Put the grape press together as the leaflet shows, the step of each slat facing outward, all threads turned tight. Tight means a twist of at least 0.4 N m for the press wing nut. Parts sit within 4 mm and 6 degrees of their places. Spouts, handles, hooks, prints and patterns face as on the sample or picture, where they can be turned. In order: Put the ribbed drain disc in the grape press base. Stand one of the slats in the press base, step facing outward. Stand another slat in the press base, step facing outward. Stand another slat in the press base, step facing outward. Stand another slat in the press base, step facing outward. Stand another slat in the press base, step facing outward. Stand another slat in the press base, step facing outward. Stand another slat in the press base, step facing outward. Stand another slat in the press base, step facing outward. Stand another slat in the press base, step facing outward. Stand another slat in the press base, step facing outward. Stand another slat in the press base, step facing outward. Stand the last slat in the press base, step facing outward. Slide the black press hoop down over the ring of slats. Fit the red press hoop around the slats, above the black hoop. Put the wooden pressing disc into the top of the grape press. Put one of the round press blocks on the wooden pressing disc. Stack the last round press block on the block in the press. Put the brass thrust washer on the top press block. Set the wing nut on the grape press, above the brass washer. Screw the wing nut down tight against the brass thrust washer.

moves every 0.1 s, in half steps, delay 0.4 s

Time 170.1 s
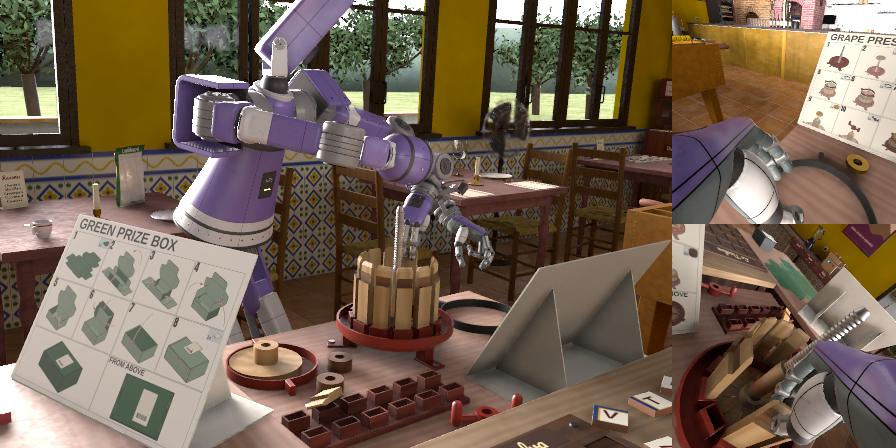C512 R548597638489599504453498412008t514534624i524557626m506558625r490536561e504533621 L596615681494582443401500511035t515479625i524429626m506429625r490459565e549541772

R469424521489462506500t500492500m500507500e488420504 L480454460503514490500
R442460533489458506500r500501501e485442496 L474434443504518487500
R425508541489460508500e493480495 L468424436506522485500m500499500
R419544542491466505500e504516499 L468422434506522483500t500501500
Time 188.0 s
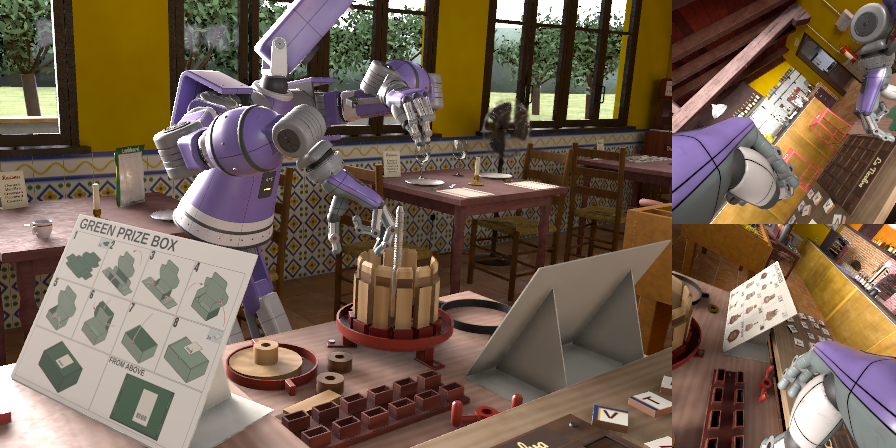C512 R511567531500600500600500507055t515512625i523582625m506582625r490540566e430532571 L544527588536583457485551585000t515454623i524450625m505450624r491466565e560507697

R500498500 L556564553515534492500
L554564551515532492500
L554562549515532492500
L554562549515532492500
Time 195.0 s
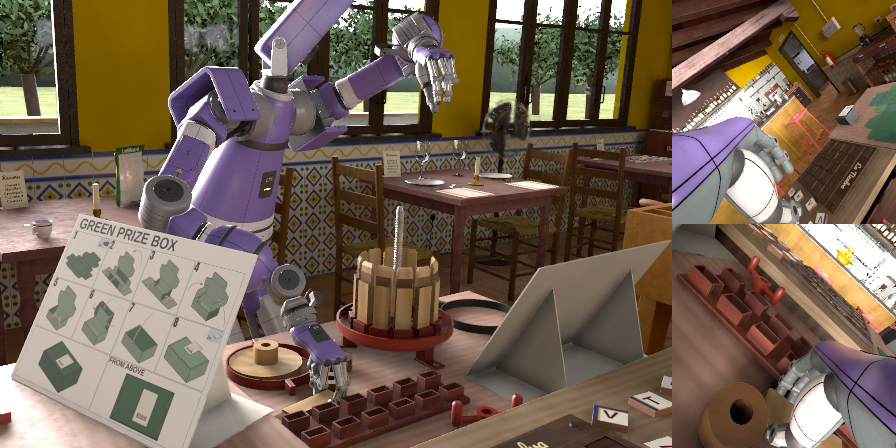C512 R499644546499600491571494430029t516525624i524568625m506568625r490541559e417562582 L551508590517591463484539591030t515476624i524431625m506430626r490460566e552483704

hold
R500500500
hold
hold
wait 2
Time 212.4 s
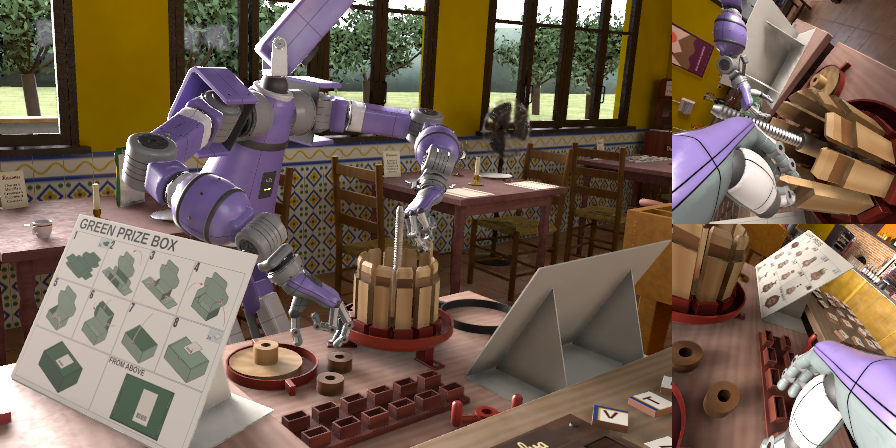C512 R495615543500600500600500506055t515512624i524581625m506582626r490540566e412540574 L556592631524591467572506570002t513462624i527447624m507444626r490464560e566531733

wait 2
L500504500
L500508500
L500512500
L500512500
L500510500
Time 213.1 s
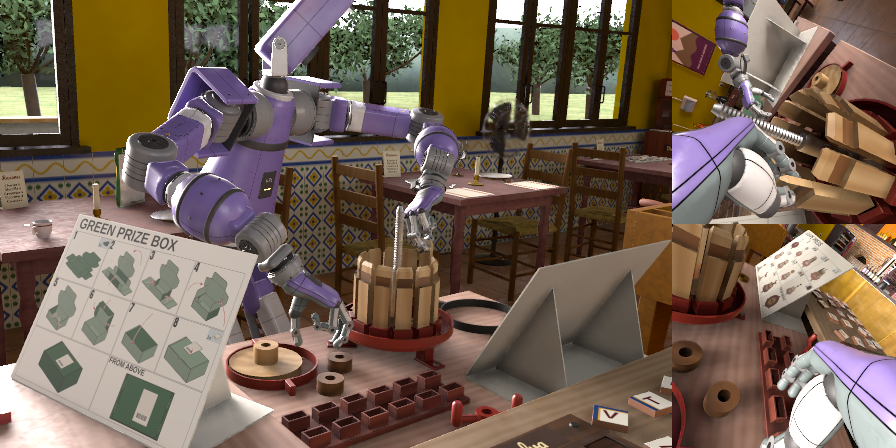C512 R495615543500600500600500506055t515512624i524581625m506582626r490540566e412540574 L556592630524591467571506570002t513462624i527447624m507444626r490464560e566531733

L500510500
hold
L500504500500500498500
hold
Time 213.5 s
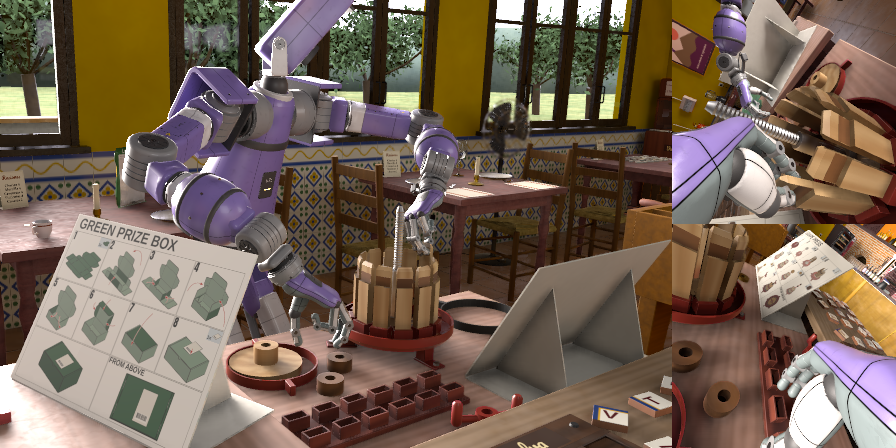C512 R495615543500600500600500506055t515512624i524581625m506582626r490540566e413540574 L556594630524591467571506570002t513462624i527447624m507444626r490464560e566532733

hold
L500510500
L500522500
L500528502
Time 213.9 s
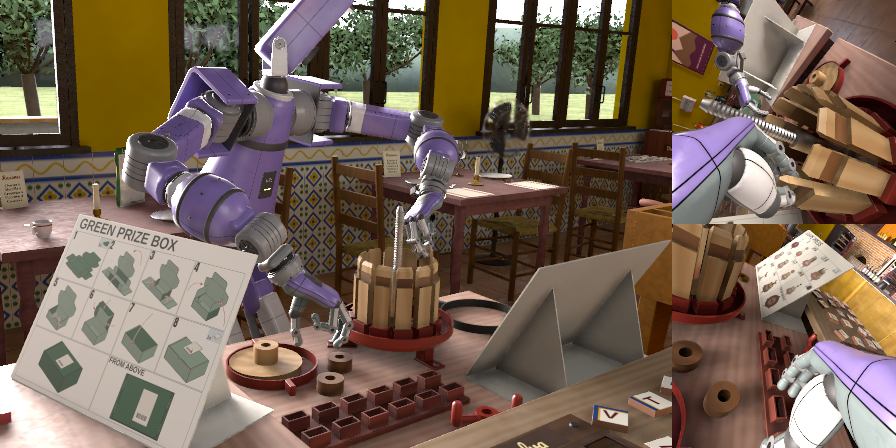C512 R495615543500600500600500506055t515512624i524581625m506582626r490540566e413540574 L556595630525591467571506570002t513462624i527447624m507444626r490464560e566533733

L500526500e499508496
Le499502496
L500512502
hold
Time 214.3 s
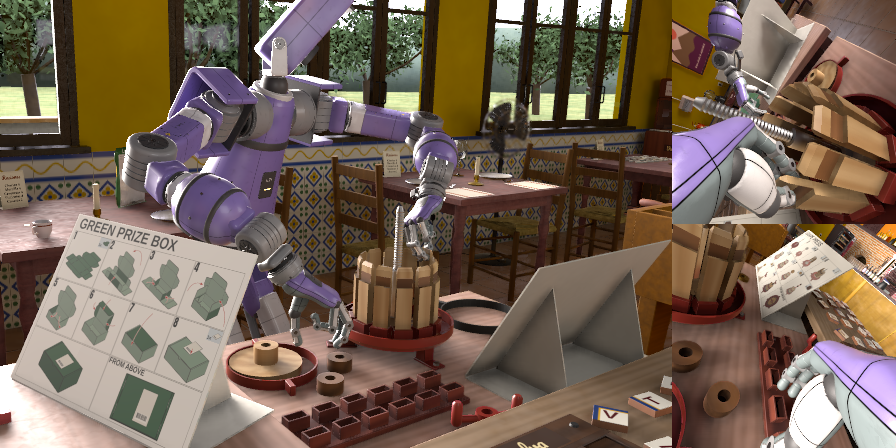C512 R495615543500600500600500506055t515512624i524581625m506582626r490540566e412540574 L556598631525591467571506570002t513462624i527447624m507444626r490464560e566534732

hold
Lt506468484i494513494m498517491
L500510502t502489496i498504498m499506497
L500508502t500501500i500499500m499500500
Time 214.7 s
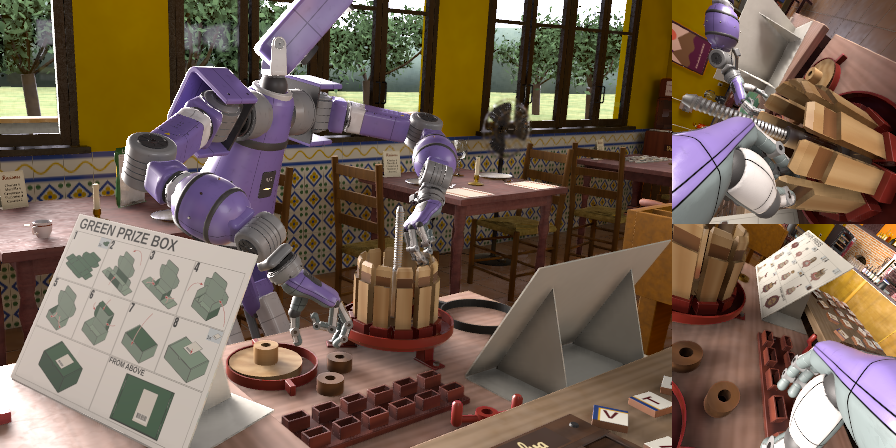C512 R495615543500600500600500506055t515512624i524581625m506582626r490540566e413539574 L556600630525591466571506570002t513462624i527448624m507444626r490464560e565535732

Li500499500m498499500
L500506500t500501500i500498500m500498500
L500500500t500501500i501498500m500498500
L500484500t501505500i501494500m500495500r500499501
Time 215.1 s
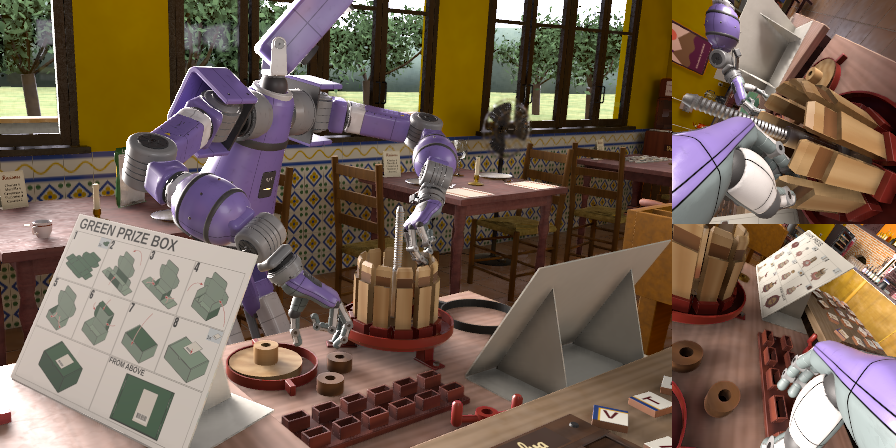C512 R495615543500600500600500506055t515512624i524581625m506582626r490540566e413540574 L556600630525591466571506570003t513463624i527447624m509444626r490464560e565535732

L502464502t502510500i499488501m499490500r500498503
L516448510501494504500t502512500i498486501m499488500r500498504
L535442519503486510500t502508500r500498504
L560470536509478517500i498495500r500498503e498482531
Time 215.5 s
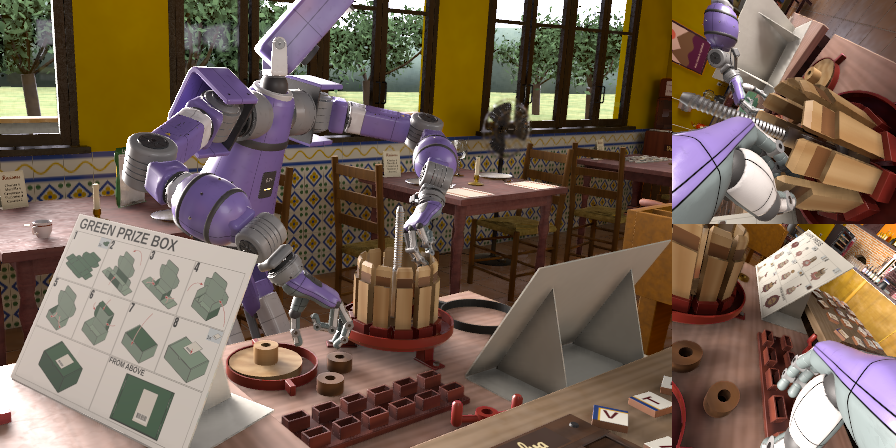C512 R495615543500600500600500506055t515512624i524581625m506582626r490540566e413540574 L556600631525591467571506570008t512466624i527445624m507441626r490464560e565535732

L582504549511470521500i498498500e496494531
L591524554513464522500
L591528554514464524500
L586540552512464525500
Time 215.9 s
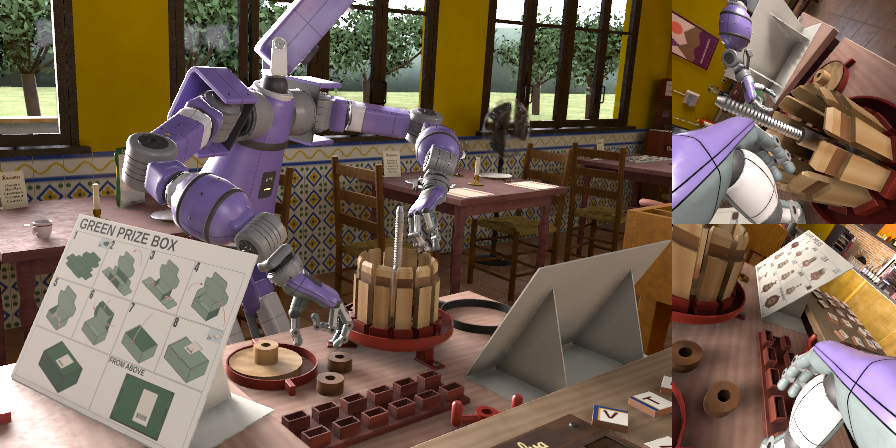C512 R495615543500600500600500506055t515512624i524581625m506582626r490540566e413540574 L559590633524592469567507574032t514477624i526431625m506429626r490462564e566531736

L586550550514462524500
L579562545514462524500e500520486
L570570538513464522500
L561580534513464520500
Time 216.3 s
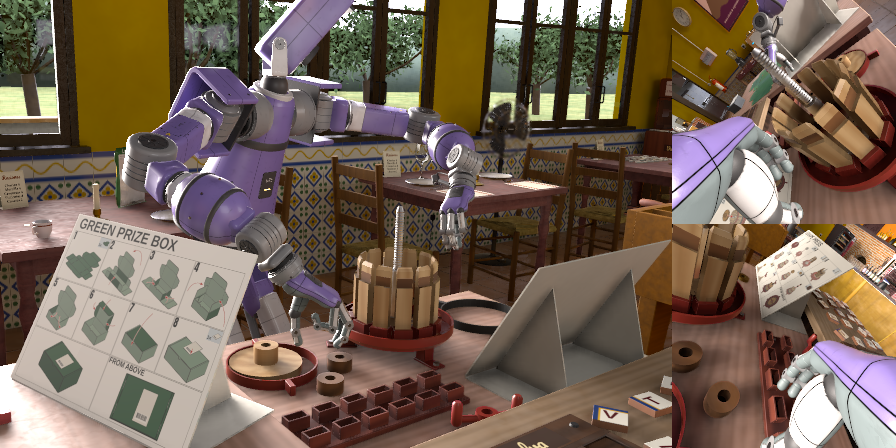C512 R495615543500600500600500506055t515512624i524581625m506582626r490540566e412540574 L577593644513598483546509588035t515478624i524429625m506428626r490460566e565531741

L553580529511468521500
L540564523508474515500
L524542515505484509500
L511518506503492504500
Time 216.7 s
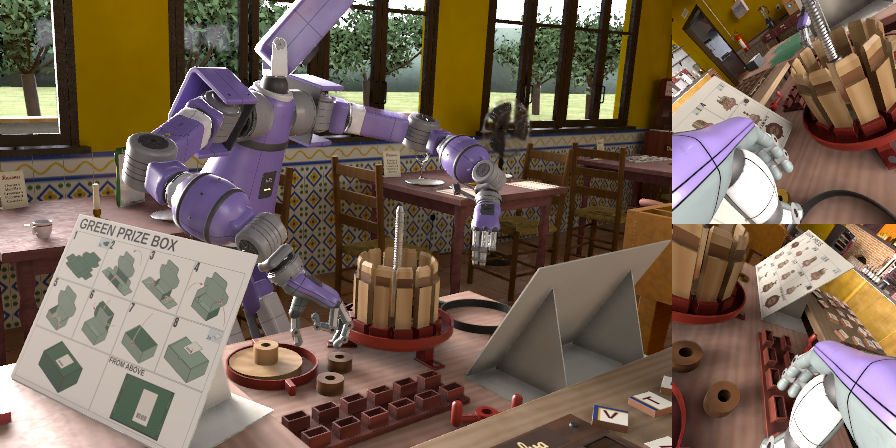C512 R495615543500600500600500506055t515512624i524581625m506582626r490540566e412540574 L594606655498600494518506598035t515478624i524429625m506428626r490460566e564537739

L504506501
hold
hold
L500500500
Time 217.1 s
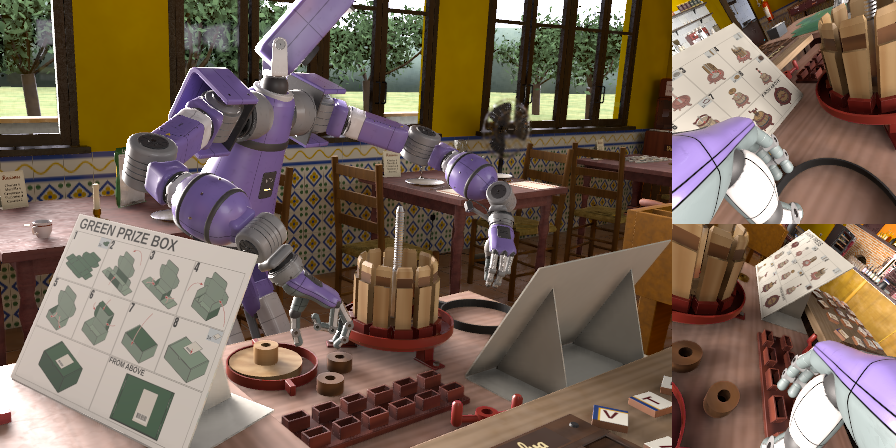C512 R495615543500600500600500506055t515512624i524581625m506582626r490540566e412540574 L602620660486599499498501600035t515478624i524429625m506428626r490460566e563545731

B500501499
B499504496
B498507493
B498511490
B498514488
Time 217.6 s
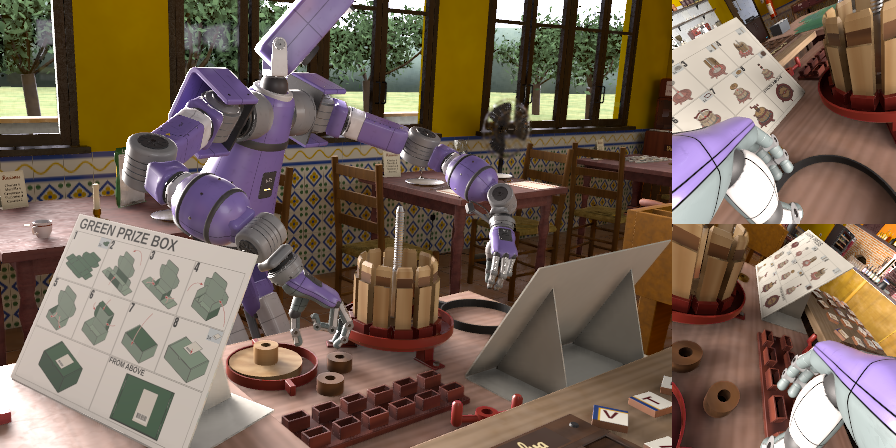C512 R495615543500600500600500506055t515512624i524581625m506582626r490540566e412540574 L603621660486599499497500600035t515478624i524429625m506428626r490460566e563545731

B497516485
B497518483
B496521481
B496524479
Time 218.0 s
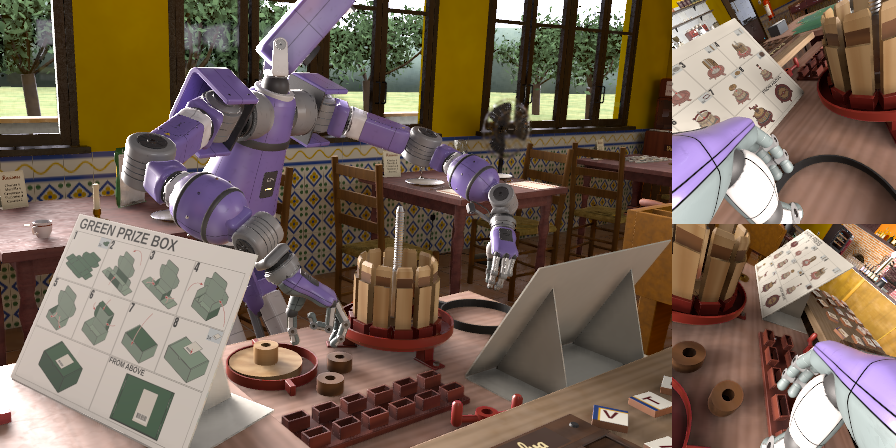C512 R493615545500600500600500505055t515512624i524581625m506582626r490540566e411540578 L603621659486599500499500600035t515478624i524429625m506428626r490460566e565545731

B495526476
B495528474
B495531471
B495532470
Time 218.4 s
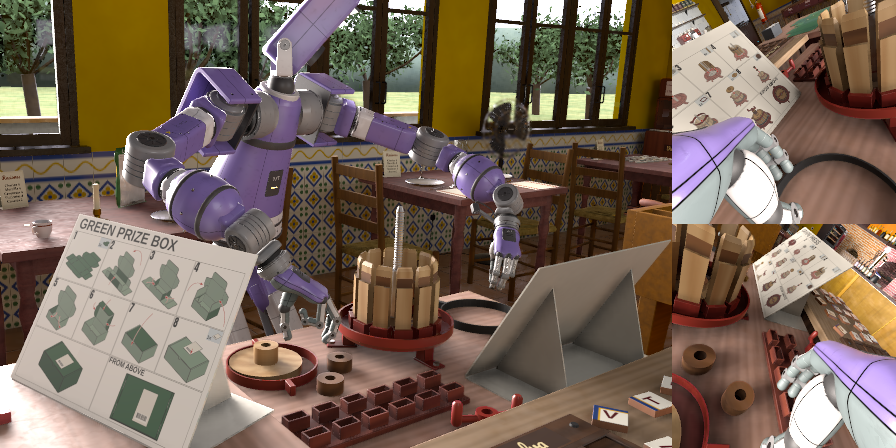C512 R489615550500600500600500500055t515512624i524581625m506582626r490540566e409540587 L605621659486599500504500600035t515478624i524429625m506428626r490460566e571545733

B494534469
B494536468
B494536467
B494538465
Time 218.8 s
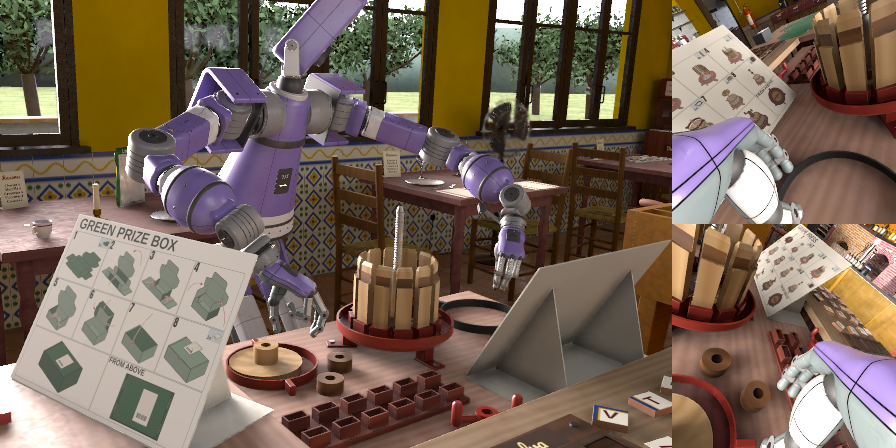C512 R483615559500600500600500492055t515512624i524581625m506582626r490540566e407540602 L607621658486599502512500599035t515478624i524429625m506428626r490460566e579545734

B494538465
B494539464
B494540463
B493541463
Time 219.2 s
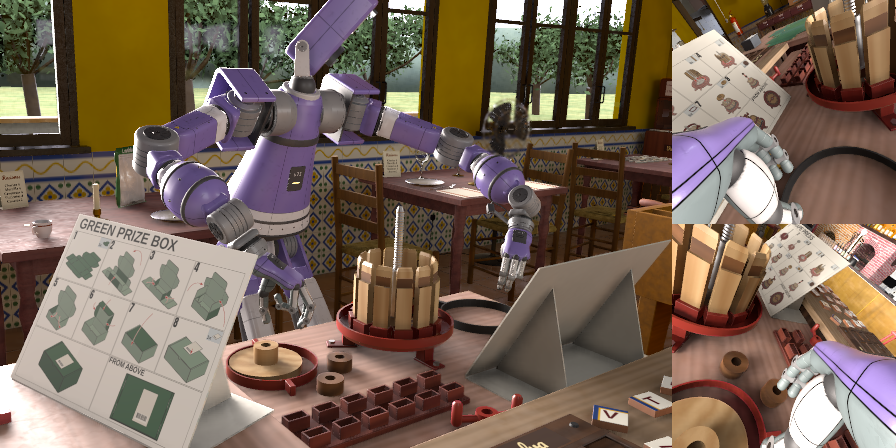C512 R477615570500600500598500482055t515512624i524581625m506582626r490540566e405540620 L610621657486599503522500598035t515478624i524429625m506428626r490460566e589545735

B493541463
B494539464
B494539464
B494538465
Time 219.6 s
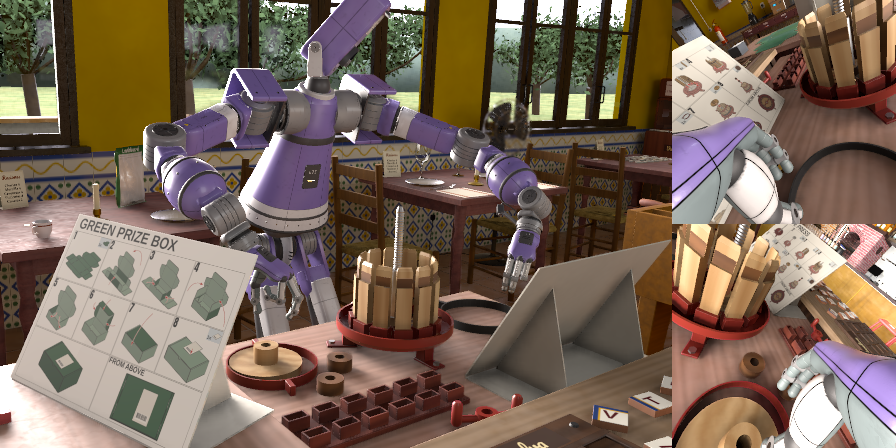C512 R471615583500600500596500471055t515512624i524581625m506582626r490540566e405540640 L614621654487599504532500595035t515478624i524429625m506428626r490460566e601545735

B494537466
B494536467
B494534469
B495533470
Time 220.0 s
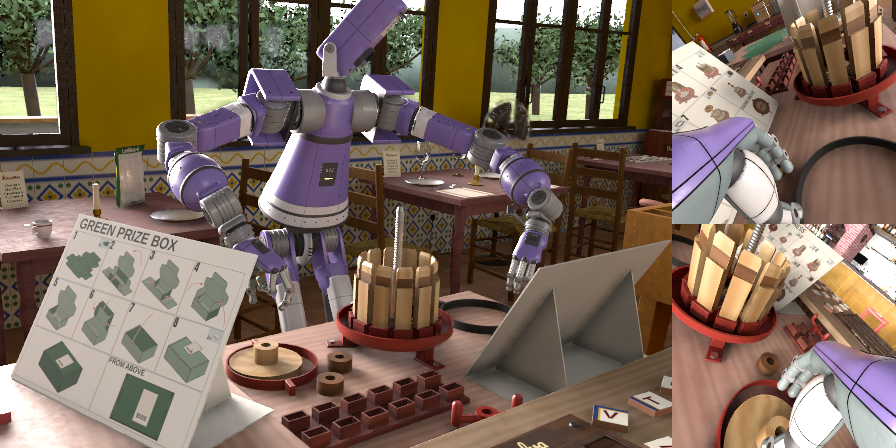C512 R467615596500600500592500461055t515512624i524581625m506582626r490540566e408540661 L616621652487599506542500591035t515478624i524429625m506428626r490460566e613545734

B495531471
B495528474
B495526476
B496524478
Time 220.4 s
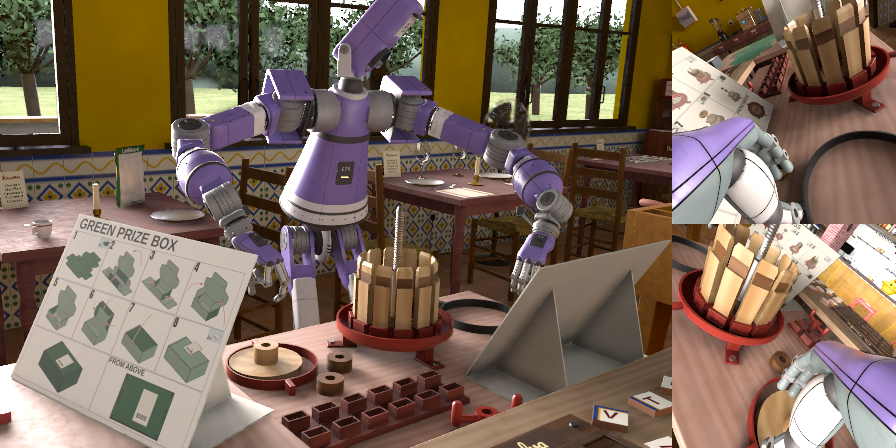C512 R465615609500600500588500452055t515512624i524581625m506582626r490540566e412540680 L619621650488599507551500586035t515478624i524429625m506428626r490460566e624545731

B496522480
B497520482
B497517484
B497514487
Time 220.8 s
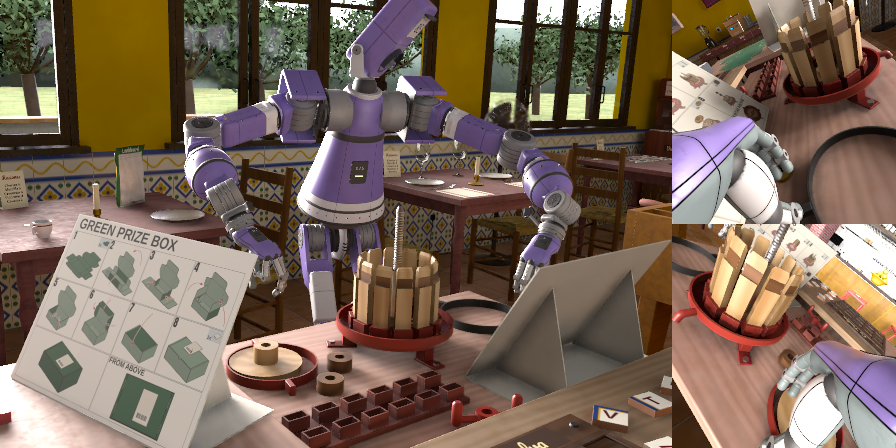C512 R464615620500600500583500445055t515512624i524581625m506582626r490540566e417540694 L621621648488599508558500581035t515478624i524429625m506428626r490460566e632545728

B498510490
B499508493
B499505496
hold
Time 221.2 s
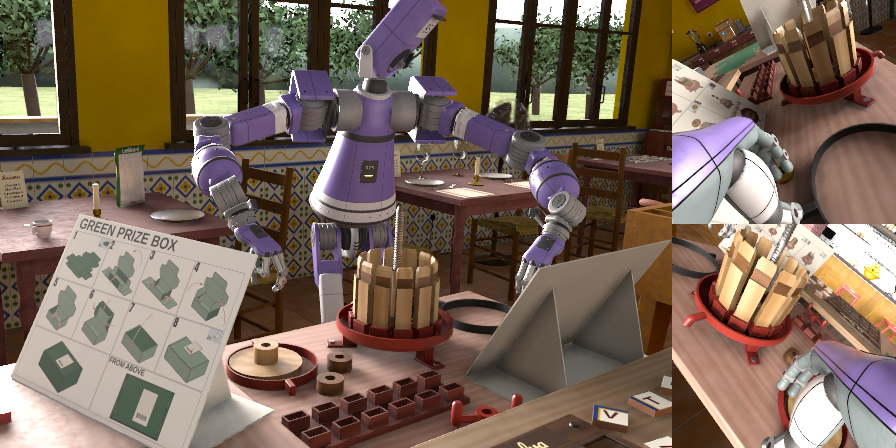C512 R464615627500600500580500440055t515512624i524581625m506582626r490540566e421540704 L622621646489599509562500578035t515478624i524429625m506428626r490460566e638545726

hold
hold
hold
hold
